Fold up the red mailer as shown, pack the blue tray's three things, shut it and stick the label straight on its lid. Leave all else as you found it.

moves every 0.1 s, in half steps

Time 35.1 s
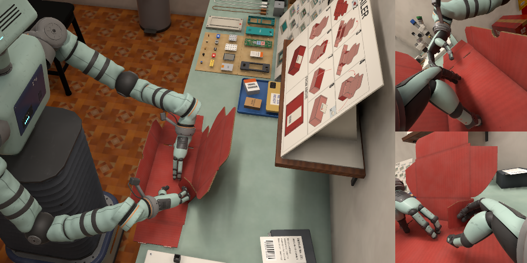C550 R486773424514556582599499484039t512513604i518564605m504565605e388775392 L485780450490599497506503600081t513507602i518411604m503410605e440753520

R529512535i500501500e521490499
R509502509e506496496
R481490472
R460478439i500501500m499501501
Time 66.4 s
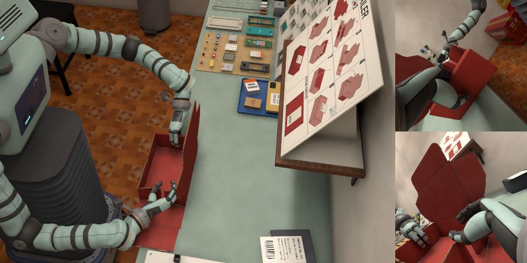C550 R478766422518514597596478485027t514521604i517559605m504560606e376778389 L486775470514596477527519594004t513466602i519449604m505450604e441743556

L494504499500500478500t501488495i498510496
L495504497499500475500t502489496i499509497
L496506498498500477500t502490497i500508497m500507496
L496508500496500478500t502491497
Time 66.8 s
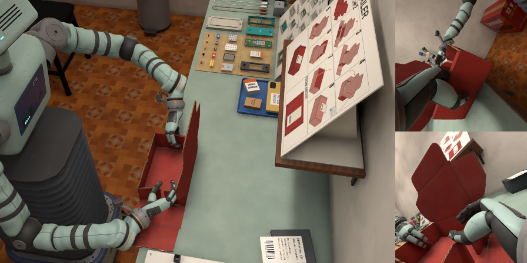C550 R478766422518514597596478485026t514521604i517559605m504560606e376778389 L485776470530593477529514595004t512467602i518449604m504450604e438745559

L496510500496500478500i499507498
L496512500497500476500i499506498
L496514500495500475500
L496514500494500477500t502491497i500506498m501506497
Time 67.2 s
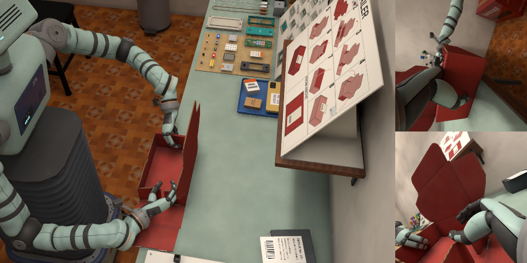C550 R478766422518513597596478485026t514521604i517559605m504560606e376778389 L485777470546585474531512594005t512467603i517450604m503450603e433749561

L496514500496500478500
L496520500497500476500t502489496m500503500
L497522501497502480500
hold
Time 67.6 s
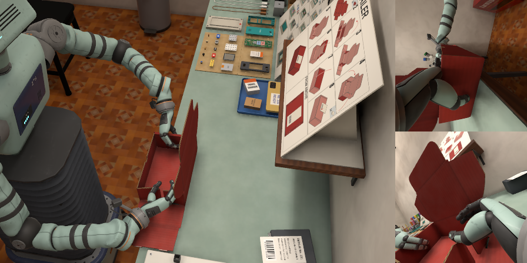C550 R477765422518514597596477485027t513520604i517559605m504560606e376778389 L485776470555579472532510594005t512468603i517450604m504450604e430752563

hold
hold
R502498501t499499500i500501500 Lt501493498i500503499m500501499
R501490498t499496500i500503500m499502499 Lt500499500i500501500m500501500
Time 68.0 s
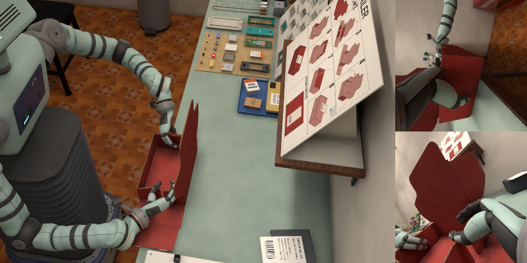C550 R477765422518514597596477485027t513520604i517560605m504560606e376778389 L485777470555579473532510594005t512468603i517450604m503451604e430752562

R497464487502504505500t500494500i500506500m499505499 Lt500501500i500499500m500499500
R495440475502512510500t500493500i500506500m500506500 L501520503498502490500t500501500i500498500m500498500
R491442469503522513500m500505500 Lt501502500i500497500m500497500
R489456469503528515500 L505512503t501502500i500497500m500497500
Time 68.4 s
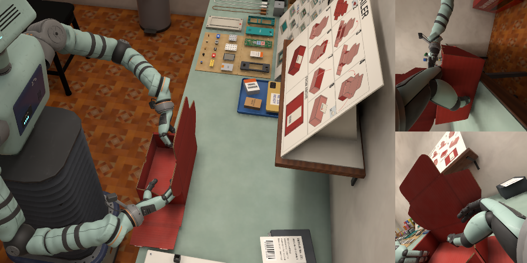C550 R476756417526514595596484476040t513514604i517566605m504565605e373777383 L484777470555579472532510594010t511471604i517448604m503449604e429752563

R486464470503530515500m500502500e471504494 L506476501t501507500i500494500m500493500
R486464470503532515500 L505438498t501508501i500495501m500494501
R486462470503532515500 L500422491496492498500
R483464471504530513500 L494432486495482504500
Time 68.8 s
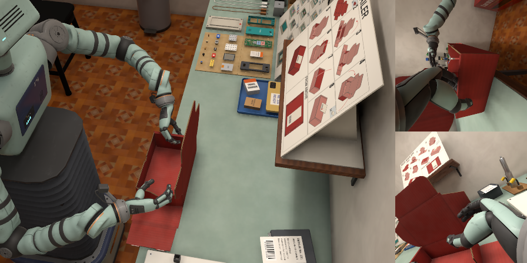C550 R475748410546517587589496454042t513512604i517566605m504567605e368778383 L486767469557578474530510595024t513478604i517442605m503442605e433748564

R487476482504518509500 L491460478495476511500i500499500m500499500
L494484472494472515500t500502500i500498500m500498500
L497494471495468518500t500508500i500492500m500493500
R500500500500500500500 L498494470495468518500t500513500i500487500m500488500
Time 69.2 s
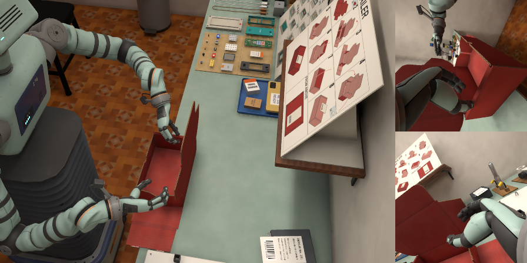C550 R473746407552517583585500447042t513512604i517566605m504567605e368779385 L484762464553583483508516598031t512482605i517439605m503439605e436748558

L495494470495468518500t500519499i500484500m500484500
L494496472494468520500t501520499i500486500m500486500
L495496470495468518500t502517498e507516452
L495496470495468518500t503512498e506516449
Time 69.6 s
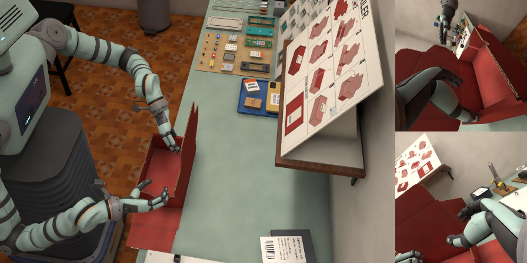C550 R473746407552517583585500447042t513512604i517566605m504567605e368779385 L484761458544590491482518597069t510504604i517422605m503423606e438751548

L495496470495468518500t504506499
L497496471495468518500t504500500
L496500473494468520500t505494502
L495506475493466519500t509489503
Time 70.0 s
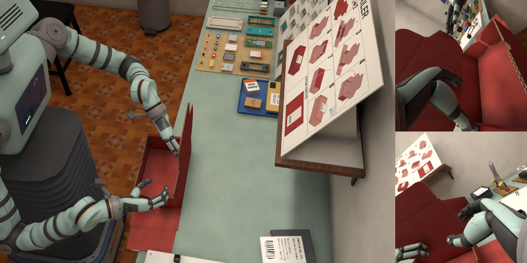C550 R473745408552518583585500447042t513512604i517566605m504567605e368779385 L483761454532595498457516589081t503515600i517421605m503422605e440752539

L496516478493466519500t514485504
L496526482493466519500t519482505
L498532483493466519500t521485507i500503500m500501499
L498532481493466519500t521477509i500510501m500504500
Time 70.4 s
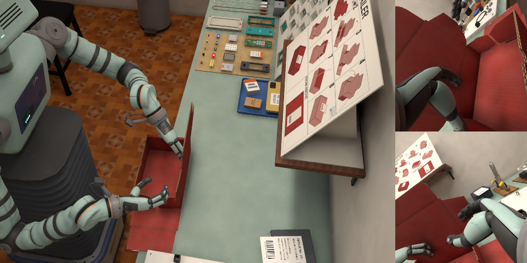C550 R473745408552518583585500447042t513512604i517566605m504567605e368779385 L483764453519598502435511575077t488512596i517422605m504423605e439755532

L500540482491464518500t523468509i500517500m499507499
L500548487490462520500t527468512
L500558491488464519500t532469514i500507500m499502500
L504572493487468516500t537470515m499499500
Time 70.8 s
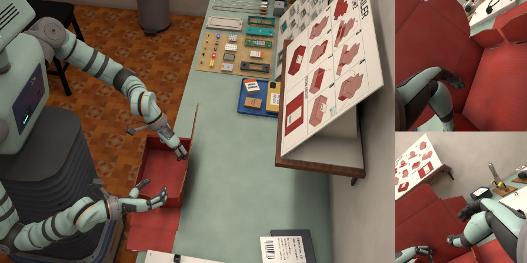C550 R472745407553517583585500447042t513512604i517566605m504567605e368778385 L482768452506600505418502558060t469507587i517438605m504431604e438756525

R505502498 L505500498500502500500t540477518i500495500m499497500
L505496498497508496500m499496500
L505496498t542478518
hold
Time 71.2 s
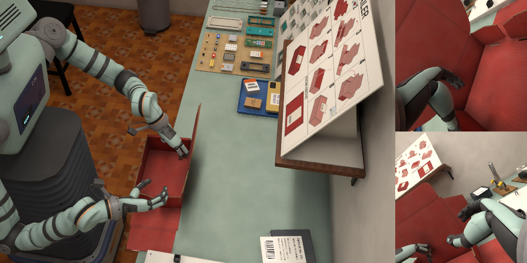C550 R473746408552517583585500447042t513512604i517566605m504567605e368779385 L483767452505599511419498558055t489498600i517433606m504429605e439755523

L497510496488498498500t522484504
Lt508507501i500494500
Lt504516501i500489500m500494501
L498496504t502515500i500490500
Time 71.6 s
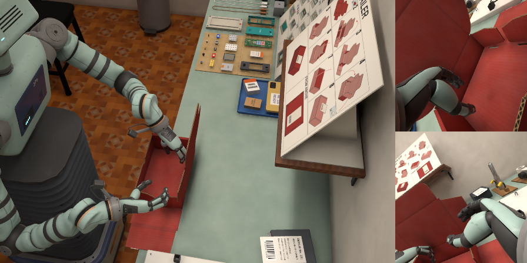C550 R473746407552517583585500447042t513512604i517566605m504567605e368779385 L483769451505600506418501557053t512492605i517427606m504426605e438757525

Lm500495500
R500498500t500498500i500502500m500501500
R495478493496494500500t500493500i500507500m500507500 L496500500497498501500
R490452484489488499500 L492500498495496502500
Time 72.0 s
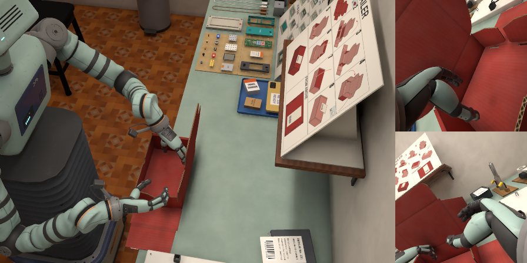C550 R473744406551518584586499448046t513510604i518569605m504569605e368778382 L483769451505600505418501557066t513500605i517422606m504421605e437757525

R499448484483480498500m500505500 L491500495493496501500
R513458493479476498500 L491500495493494501500
R521464499476474499500 L493500496494494504500
R522464500476472499500 L492502498494494504500
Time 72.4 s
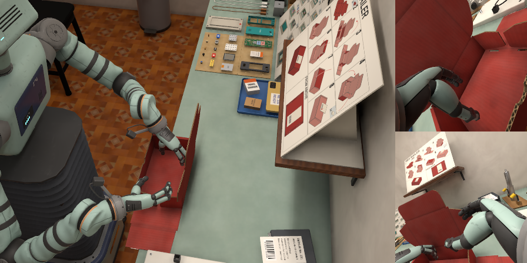C550 R475735404536531588593492464055t513506604i518573605m504573605e377767367 L482769450503600500415503553066t513500605i517422606m504421605e436759525

R521464499476472499500 L490502497492494503500
R518464500476474499500e555444468 L490500497493494501500
R520464501476474499500e557446477 L494506499
R520462501476472499500 L497516501
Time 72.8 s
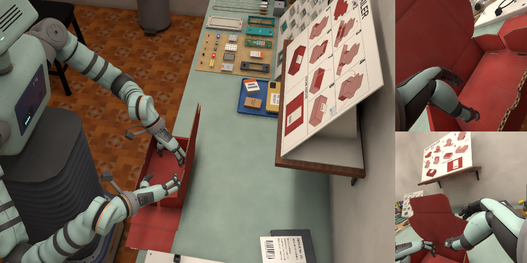C550 R479728404518547586598486487055t513506604i518573605m504573605e389755358 L480771449503600496413504550066t513500605i517422606m504421605e434760525

R519464503478472500500 L499522502
R521464504476474499500 L499520502
R521464504476474499500 L497518501
R521464504477474497500 L497518501
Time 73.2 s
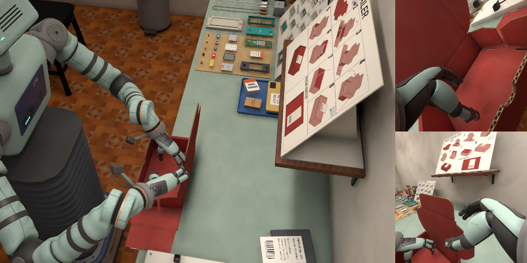C550 R483722404501562579598486510055t513506604i518573605m504573605e401741355 L480776449502600496413504550066t513500605i517422606m504421605e432762526

R522470505477474497500 L499516502497500501500
R526478507476474499500 L499514502
R529482508476474499500 L499510502500500500500
R531484509476472499500 L497508501
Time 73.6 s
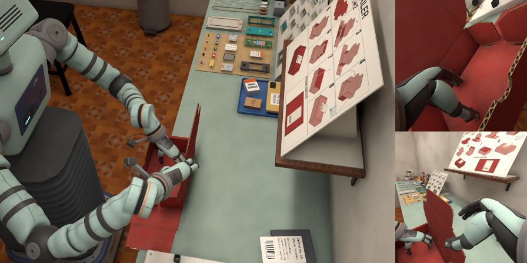C550 R489717404486575565594488533055t513506604i518573605m504573605e413728359 L480780449502600495413504550066t513500605i517422606m504421605e431763527

R531484509476472499500 L497506501
R530486511477474497500 L498508504
R519490507483484498500 L498508504
R506494505
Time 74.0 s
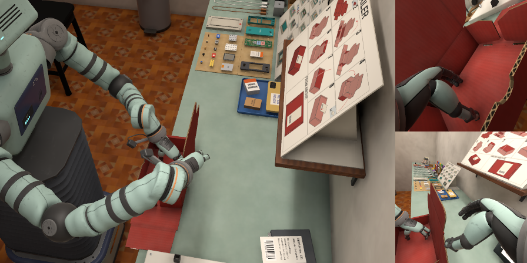C550 R495715405476584549586494551055t513506604i518573605m504573605e422716366 L480780449501600495413504550066t512500604i517422606m504421605e432763526

L497508501
Lt501501500
R499498502501500498500
R497506523502500488500
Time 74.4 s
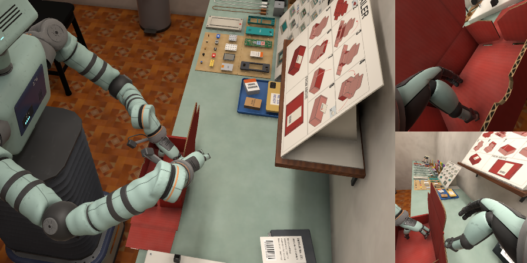C550 R495715405477584549586494551055t513506604i518573605m504573605e423716366 L480780449501600496413503550067t512500604i517422606m503421605e432763526

R496518547503498472500
R494524560503496463500 Lm500500501
R496524561504498462500e488576523
R494518546506496463500 Lt502501500
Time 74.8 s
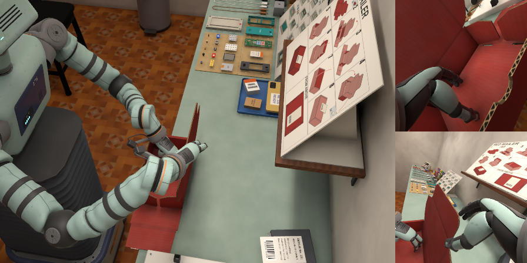C550 R495721417497586550581472552055t513506604i518573605m504573605e420731368 L480780449501600496413503550067t512500604i517422606m503421606e432763526

R493512526507492465500
R495510511507490465500
R496510503507490465500
R496508500507490465500
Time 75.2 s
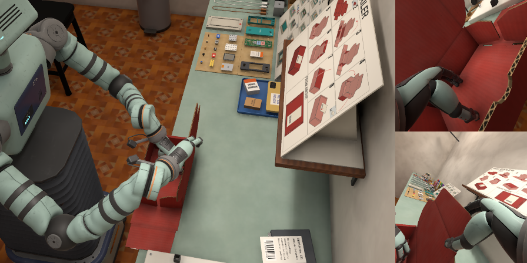C550 R495723420517582555566449555055t513506604i518573605m504573605e416742372 L480780449501600496413503550067t512500604i517422606m503421606e432762526

R496506500507488465500
R493506501507486465500 Lm500500499
R490504502506482467500 Lt503501500
R490500502503480468500
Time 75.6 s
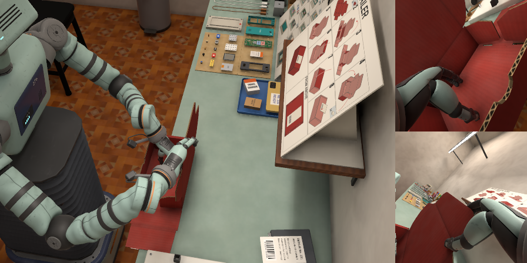C550 R494724420531573561544432558056t513506604i517573605m504573605e412750376 L480780449501600496413503550066t512500604i517422606m503421605e432762526

R490500502502480470500
R487500503502480470500
R488500501500478469500t497500500e506508523
R490502502498476470500i501499500 Lt503502501
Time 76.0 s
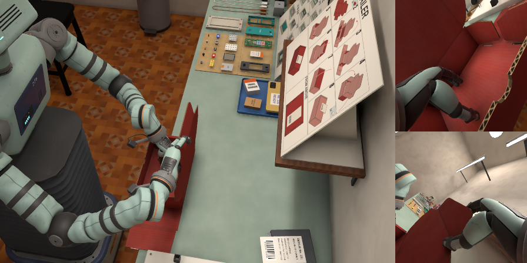C550 R491724420537564567518424562057t517505604i517574605m504573605e413753380 L480780449501600496413503550066t512500604i517422606m503421605e432762526

R491504504495476470500t494500500
R489506503492474471500t492500500i502498500
R490506502492474471500t491500500
R490508502490474472500t490500500i502498501
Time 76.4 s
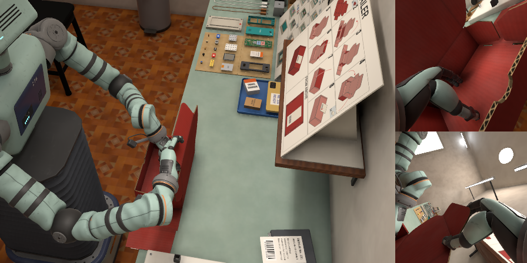C550 R489725421538559571491426566055t518506605i517575605m504573605e415751381 L480780449501600496413503550066t513500605i517422606m503421605e432762526

R490510502485474472500t488499500 Lt503503499
R489520503483474476500i503497500
R489530503484476478500t488496499i503496500
R492544503492488494500t489495499
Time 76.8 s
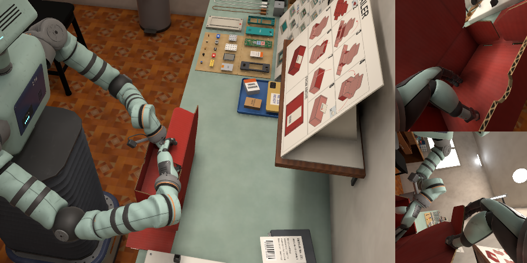C550 R487729421536560572466437570052t512510605i517575605m504573605e417748380 L480780449501600496413503550066t513500605i517422606m503421605e432762526

R493560501503502513500t492493498
R497560501510514523500t495492498i503496500
R502552501513518527500t497492499i502495500
R504534502509514518500t499494499
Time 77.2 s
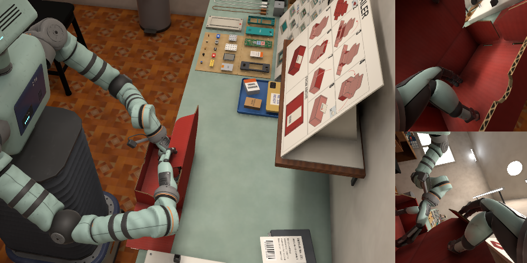C550 R486741421533559574480428567059t506504604i520573605m503577605e412755382 L480780449501600496413503550067t513500605i517422606m503421605e432762526

R501514503501506507500t503498500i499496500m500499500
R496490503493496492500t507508501i498495500m500496500
R490468502488488480500t506510501i498496500
R492446503489488478500t504502501i499502500m500496500
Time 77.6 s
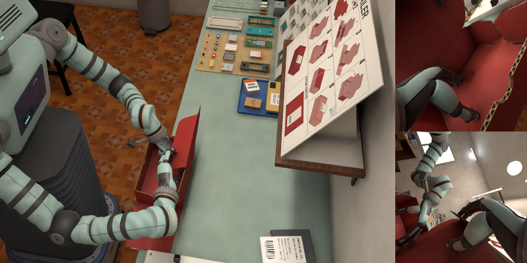C550 R485739421535559573476431568053t511508604i518571605m503575605e412755382 L480780449501600496413503550067t513501604i517422606m503421605e432762526

R497432501494492486500i499503500
R500448500496496494500i499503500
Ri499502500
hold
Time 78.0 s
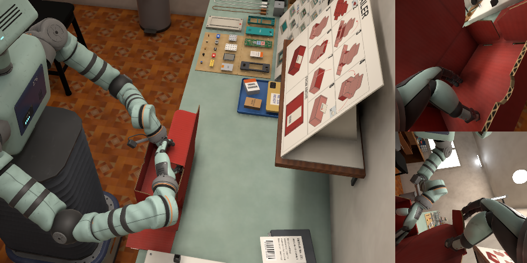C550 R485730421536559572468435569056t512506605i517574605m503573605e415749380 L480780449501600496413503550067t513501604i517422606m503421605e432762526

hold
Ri500499500
Lm500500501
R501498503i501498501
hold
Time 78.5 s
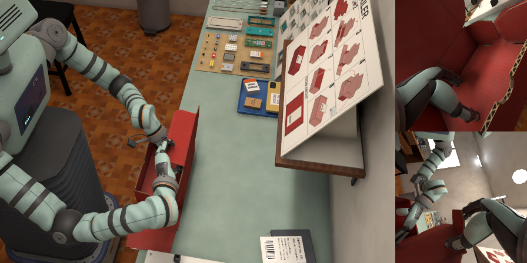C550 R485730421536559572468435569056t512506605i517575605m503573605e415749380 L480780449501600496413503550067t513501604i517422606m503421605e432762526

hold
hold
R492486462500502500500i500498500
R487476424i500498499e493478461 Lt502501500
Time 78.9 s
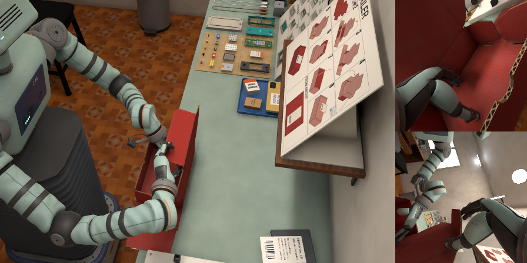C550 R484728415537559572469435569055t512506605i518573606m503573605e415749378 L480780449501600496413503550067t513501604i517422606m504421606e432762526

R483474406i500499499e493472453
R480486411i500501500 Lm500499500
R468524443i500501500 Lm500499499
R457562478
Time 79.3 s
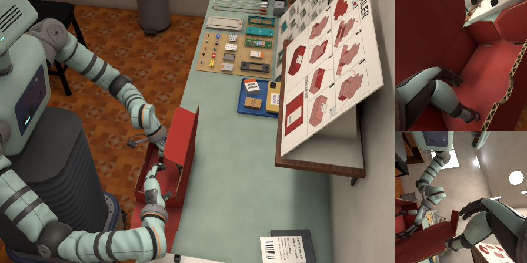C550 R479730400537559572469435569055t512506605i518573605m503573605e410746368 L480780449501600496413503550067t513501604i517422606m503421605e432763526

R453580496
R452582498
R453582496
R450582497t500499500i500501500m500501500
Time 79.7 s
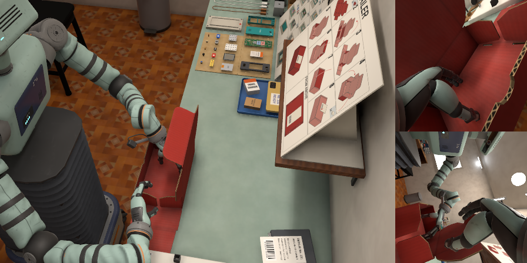C550 R468749398537559572469435569055t512506605i518573605m503573605e398758368 L480780449501600496413503550067t513501604i517422606m503421605e432763526

R450582497
R451580495502500501500e449538516
R451570495505508503500e442544526 Lm500500501
R449556494510518503500
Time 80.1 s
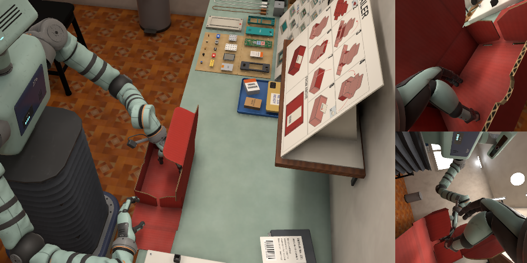C550 R457766397540557572473432569057t512505605i518574605m503574605e384768372 L480780449501600496413503550067t513501604i517422606m503421605e432763526

R456534493514524503500
R464514495518528505500
R466506496518530505500
R469504495519530503500
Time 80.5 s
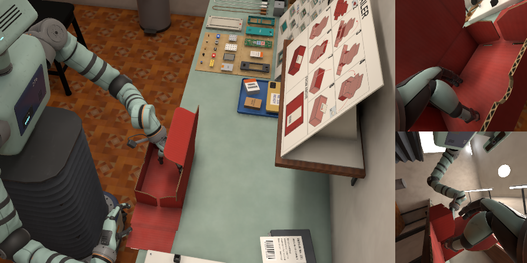C550 R450770395554549568490423563057t512505605i518574605m503574605e370777381 L480780449501600496413503550067t513501604i517422606m503421606e432763526

R469504495519530503500
R469504495519530503500
R467506494519530503500e440514546
R466506496519530503500e433508538 Lt503500500
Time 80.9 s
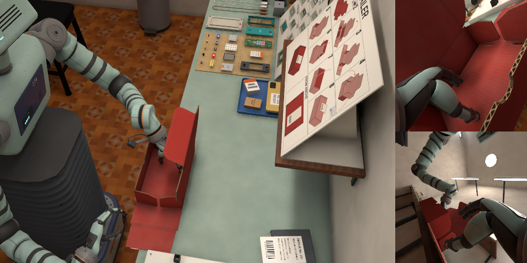C550 R443771393568541560505415552057t512505605i518574605m503574605e357781392 L480780449501600496413503550067t513501604i517422606m503421606e432763526

R468504497519530503500e437504540
R471506496519530503500e441500544
R473516495519530503500e447498547
R478528495519530503500e453496548
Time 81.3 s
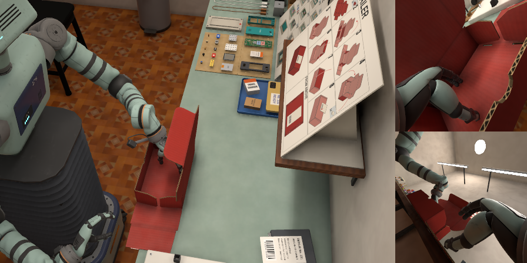C550 R437774392580535548518409537057t512505605i518574605m503574605e343781402 L480780449501600496413503550067t513500604i517422606m503421606e432762526

R486548493519530503500e468498549 Lm501500500
R494566490519530503500e487500552
R498578490519530503500e492498541 Lm500501500
R505578491516530504500e492498520 Lm500501499
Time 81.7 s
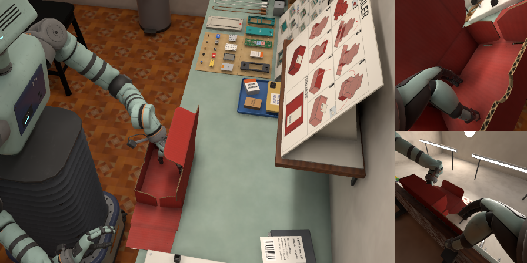C550 R436789389589531533526405518057t512505605i518574605m503574605e339781412 L480780449501600496413503550067t513501604i517422606m504421605e432762526

R522566489513526505500e505502498
R542550488512520504500e524506483 Lt503500501
R554526487e535506471
R553508489e537506472
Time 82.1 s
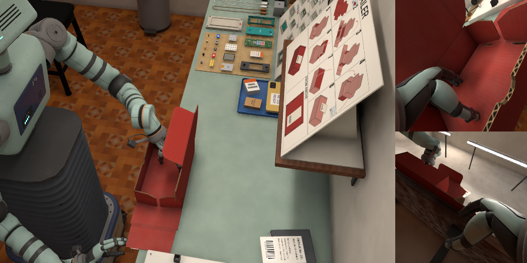C550 R446799386592530525529405508057t512505605i518574605m503574605e343782409 L480780449501600496413503550067t513501605i517422606m504421604e432762526

R532498494
Lm500500501
hold
hold
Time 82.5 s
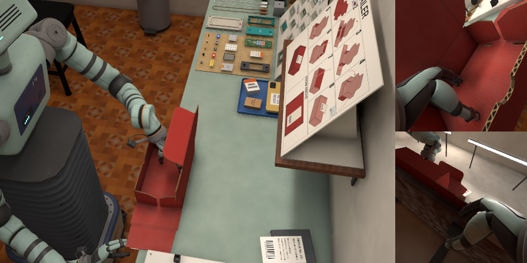C550 R449799385592531525529405508057t512505605i518574605m503574605e346782407 L480780449501600496413503550067t513500605i517422606m504421605e432762526

R503462495499492502500 Lt502500500
R505430489497484505500 Lm499499500
R508426493497474510500
R511434497494470515500
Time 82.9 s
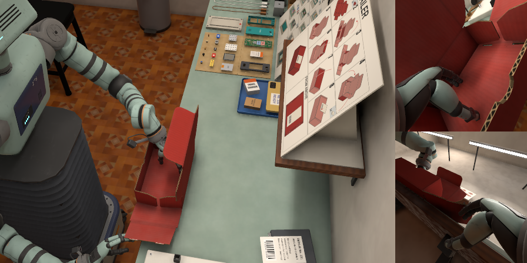C550 R450786384585537537533407515057t512505605i518574605m503574605e343781398 L480780449501600496413503550067t513500605i517422606m503421605e432762526

R512438502487468516500
R516440508484468514500 Lt503500500
R520440510484470514500 Lm501500500
R519442512482472513500e529456405
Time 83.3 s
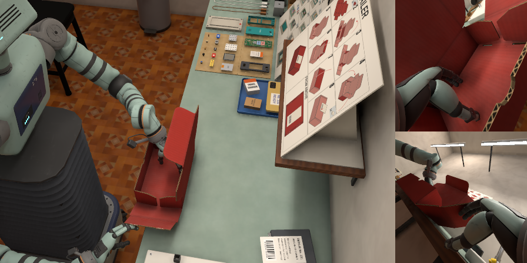C550 R453774386570551550538414534056t512505605i518573605m503574605e345775377 L480780448501600496413503550067t512501605i517422606m503421605e432762526

R521442520477474510500m500501501 Lt503500500
R524444528471476508500
R526446533469478504500i500502500
R528448537470478502500
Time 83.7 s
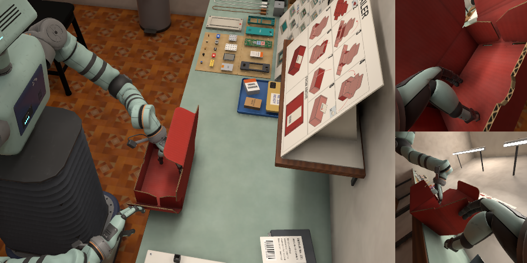C550 R458763392558565549535426558057t512505605i518573605m503575606e354764360 L480780448501600496413503550067t512501604i517422606m504421605e432762526

R531456545470480498500m500499499
R532464552469482491500i500502500 Lt503499500
R532472559471482487500
R535482563472486484500i500502500
